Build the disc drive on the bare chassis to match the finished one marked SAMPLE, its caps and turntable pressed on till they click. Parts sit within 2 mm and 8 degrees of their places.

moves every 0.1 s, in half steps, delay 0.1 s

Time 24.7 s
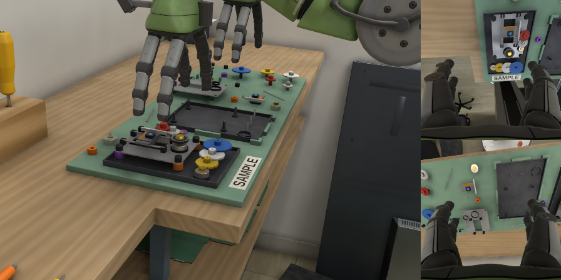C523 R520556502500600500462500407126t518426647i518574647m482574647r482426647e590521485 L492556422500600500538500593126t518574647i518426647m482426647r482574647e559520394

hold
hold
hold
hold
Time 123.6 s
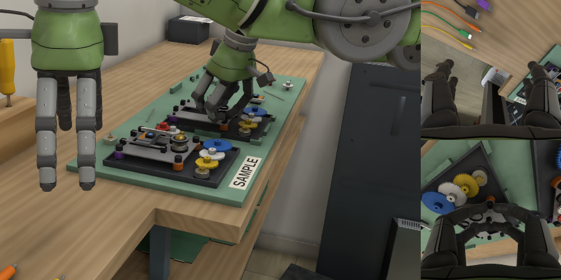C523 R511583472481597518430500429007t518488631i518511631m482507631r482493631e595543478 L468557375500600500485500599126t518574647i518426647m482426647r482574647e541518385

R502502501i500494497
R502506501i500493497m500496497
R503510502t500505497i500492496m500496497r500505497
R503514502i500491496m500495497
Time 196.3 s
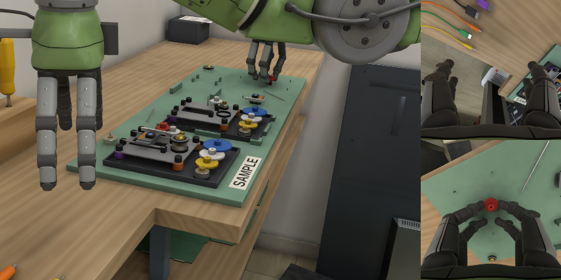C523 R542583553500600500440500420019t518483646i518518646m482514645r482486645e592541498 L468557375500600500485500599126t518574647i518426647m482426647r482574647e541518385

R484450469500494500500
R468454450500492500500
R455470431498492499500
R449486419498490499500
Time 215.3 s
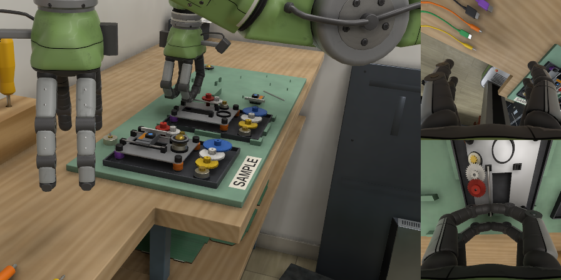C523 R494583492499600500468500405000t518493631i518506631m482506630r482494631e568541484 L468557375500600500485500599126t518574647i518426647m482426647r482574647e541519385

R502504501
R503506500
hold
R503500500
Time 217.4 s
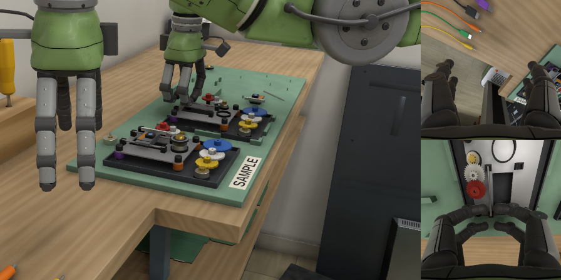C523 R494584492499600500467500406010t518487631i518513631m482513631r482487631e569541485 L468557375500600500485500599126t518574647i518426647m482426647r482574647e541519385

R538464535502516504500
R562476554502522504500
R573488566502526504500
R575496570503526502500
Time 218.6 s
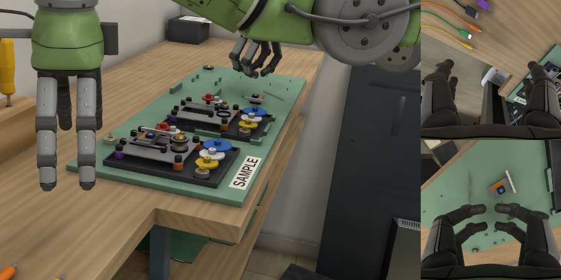C523 R536578530492599508423499436012t518486631i518514631m482514631r482486631e600548486 L468557375500600500485500599126t518574647i518426647m482426647r482574647e541519385

R532542528504516501500
R516540512503512500500
R506524505
R504508501502502501500
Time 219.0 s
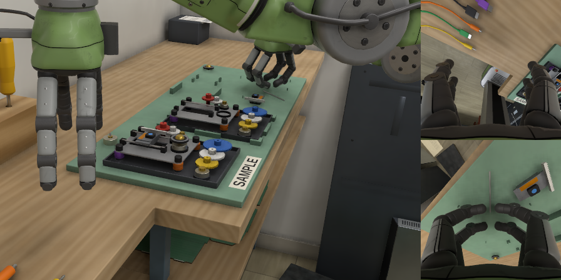C523 R541587535492599511417500445012t518486631i518514631m482514631r482486631e603551484 L468557375500600500485500599126t518574647i518426647m482426647r482574647e541519385

hold
hold
R501504498
R500508497
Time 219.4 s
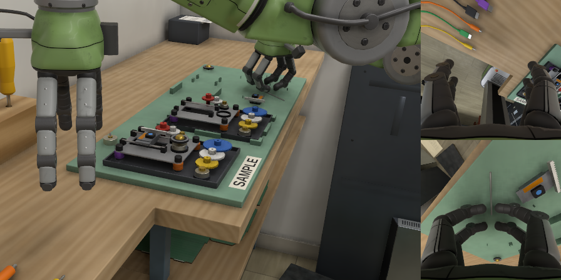C523 R542588535492599512416500445012t518486631i518514631m482514631r482486631e604551483 L468557375500600500485500599126t518574647i518426647m482426647r482574647e541519385

R500510497
R501508498
R503504500
R502502501
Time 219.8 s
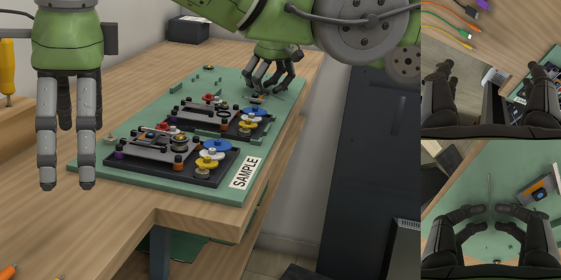C523 R541590535492599512416500445012t518486631i518514631m482514631r482486631e604552483 L468557375500600500485500599126t518574647i518426647m482426647r482574647e541519385

R503502500
hold
Ri500501500
Rt501503500i500497500m500497500r500504500
Rt500505500i500495500m500494499r500506499
hold
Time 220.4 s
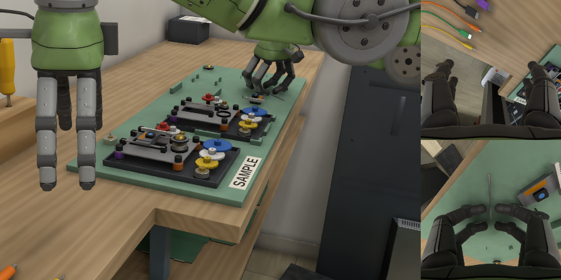C523 R541590535492599511416500445008t519488630i518512631m482512631r482489631e604552483 L468557375500600500485500599126t518574647i518426647m482426647r482574647e541519385

Rt500504500i500495500m500494499r500506499
R502500501t500503500i500495500m500495500r500505500
Rt500503500i500495500
Rt500504500r500503500
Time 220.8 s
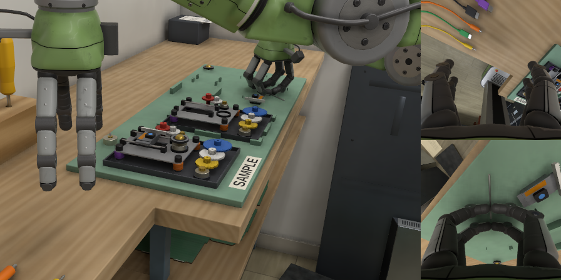C523 R541590535492599511416500445000t518492630i518507631m482507631r482493631e604552483 L468557375500600500485500599126t518574647i518426647m482426647r482574647e541519385

Rt500499500i500499500m500498499r500502499
Rt500502498i500496497m500495496r500505496
Ri500494497m500494496r500506496
R500498500t500503498i500494497m500493496r500507496
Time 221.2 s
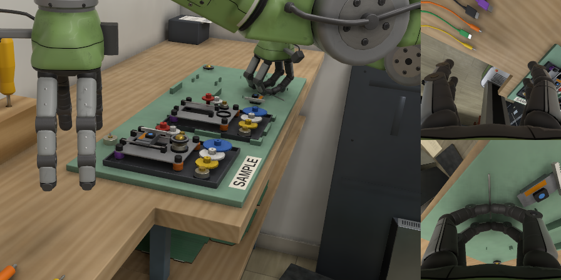C523 R541590535492599511416500445000t518492630i518506630m482506630r482494630e604552483 L468557375500600500485500599126t518574647i518426647m482426647r482574647e541519385

R501482498500498500500
R498466496500494500500i500495498m500495498r500505498
R484452482500488500500t500502499i500497498m500496498r500504498
R467446464500482500500
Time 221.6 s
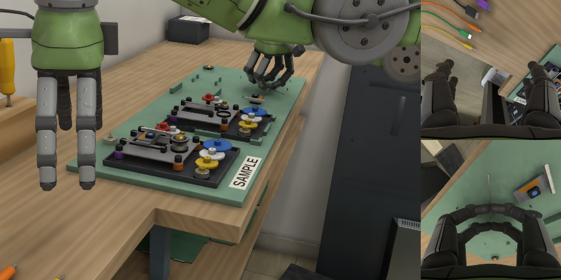C523 R540584533491599511419500441000t518492630i518506631m482506631r482494631e603550484 L468557375500600500485500599126t518574647i518426647m482426647r482574647e541519385

R451456446500478500500m500496498
R439472432500476500500
R434484425500474500500i500496498m500495498r500505498
R433492424499474502500t500503499
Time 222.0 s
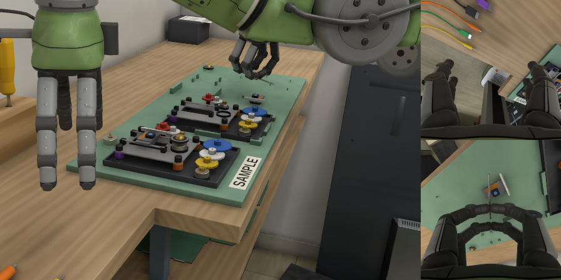C523 R527577519490599510431501428000t518492630i518506631m482506631r482494631e597548485 L468557375500600500485500599126t518574647i518426647m482426647r482574647e541519385

R433498424499474502500t500503498i500495497m500494497r500506497
R434498422497474500500
R434498422497474500500
R434498422499474502500
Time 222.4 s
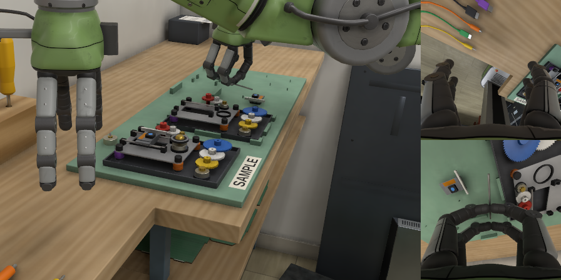C523 R511577502489599508447501416000t518492630i518506631m482506631r482494631e587547484 L468557375500600500485500599126t518574647i518426647m482426647r482574647e541519385

R434498425499474502500
R437500428499476502500
R445504434498478503500
R455510447498482503500
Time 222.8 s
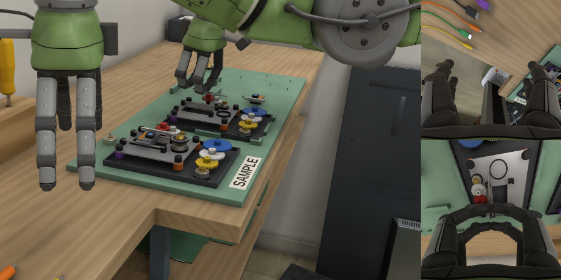C523 R497577486488599506463501407000t518492630i518506631m482506631r482494631e576545481 L468557375500600500485500599126t518574647i518426647m482426647r482574647e541519385

R470520466499486502500
R486524482499490502500
R495516493
hold
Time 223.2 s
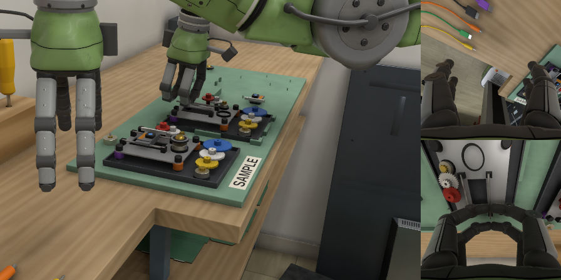C523 R492581481487599504470500405000t518492630i518506631m482506631r482494631e573545480 L468557375500600500485500599126t518574647i518426647m482426647r482574647e541519385

R503500502t500502499i500497498m500496498r500504498
hold
hold
R502500501
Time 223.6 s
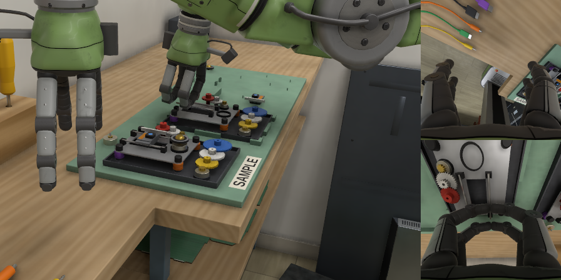C523 R492582481487599504470500405000t518492630i518506631m482506631r482494631e574545480 L468557375500600500485500599126t518574647i518426647m482426647r482574647e541519385

R502502501
R502502501
R502504501
R502506501
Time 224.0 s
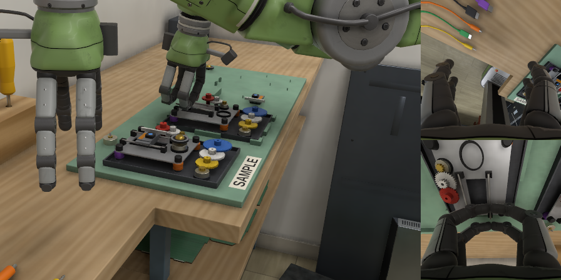C523 R492582481487599504470500405000t518492630i518506631m482506631r482494631e574545480 L468557375500600500485500599126t518574647i518426647m482426647r482574647e541519385

R502506501
hold
hold
R504500501
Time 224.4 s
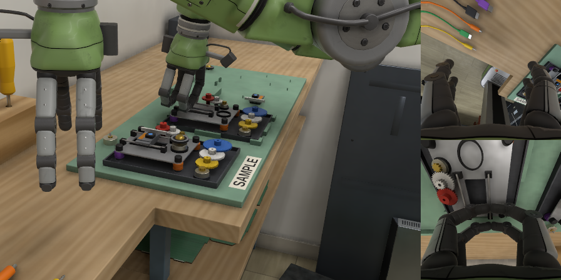C523 R492583481487599504470500405000t518492630i518506631m482506631r482494631e574545480 L468557375500600500485500599126t518574647i518426647m482426647r482574647e541519385

hold
hold
hold
Rt500501499i500499499m500499498r500501498
Rt500499500i500501500m500501500r500499500
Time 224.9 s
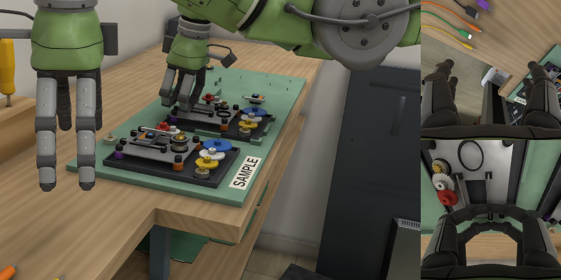C523 R492584481487599504470500405000t518492630i518506631m482506631r482494631e574545480 L468557375500600500485500599126t518574647i518426647m482426647r482574647e541519385

Rt500494500i500506500m500506500r500494500
Rt500495500i500506500m500506500r500494500
Rt500497500
hold
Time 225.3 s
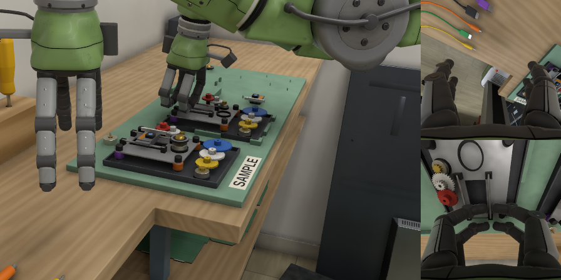C523 R492584481487599504470500405008t518487630i518511631m482512631r482488631e574545480 L468557375500600500485500599126t518574647i518426647m482426647r482574647e541519385

R502488501
R502468501
R508450506
R519440515
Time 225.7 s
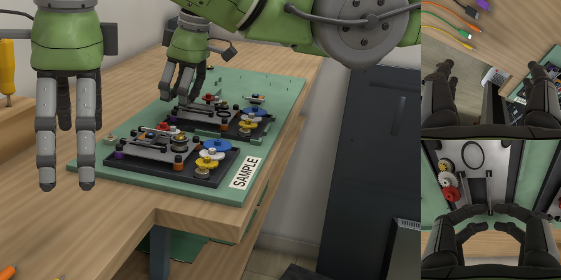C523 R493577482486599504470500405009t518488630i518512631m482513631r482487631e573544480 L468557375500600500485500599126t518574647i518426647m482426647r482574647e541519385

R530450524
R541474532
R535494530
R518500516
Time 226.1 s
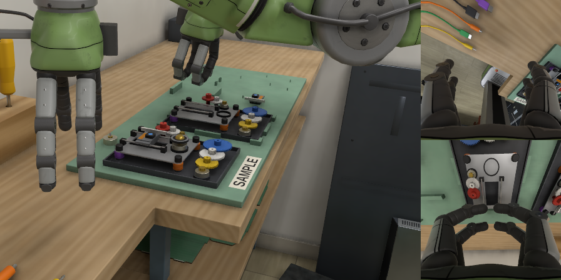C523 R500571487486599504470500405009t518488630i518512631m482513631r482487631e577543482 L468557375500600500485500599126t518574647i518426647m482426647r482574647e541519385

hold
hold
R501498498
Rt500498502i500503502m500502502r500498502
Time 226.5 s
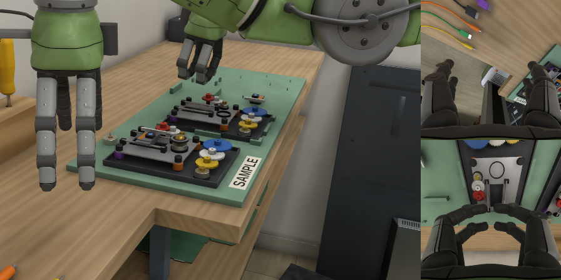C523 R500571488487599504470500405009t518488630i518512631m482513631r482487631e578543482 L468557375500600500485500599126t518574647i518426647m482426647r482574647e541519385

Rt500485512i500515512m500515512r500485512
Rt500464518i500538518m500537518r500463518
Rt500447514i500551514m500551514r500449514
Rt500456505i500546505m500546505r500454505
